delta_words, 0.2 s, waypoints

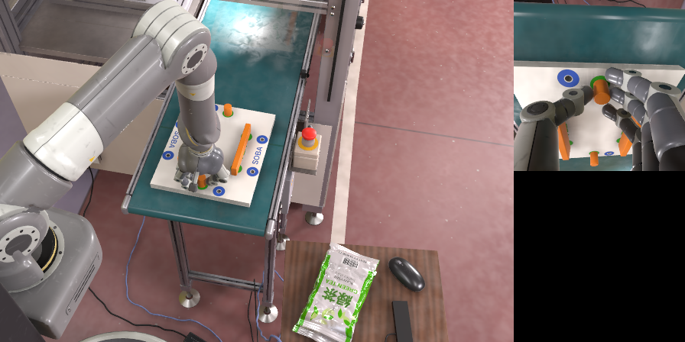R -135 1273 932, -5 98 19, -97 -9 21, 22, tips 0 -21 174, 30 16 176, 0 25 179, -30 16 176. Base. Camera 1326, 1 80 60, 100 -1 0

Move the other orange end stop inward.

R up 23 open 8t500494500i500508501m500505500r500508501 B500500500
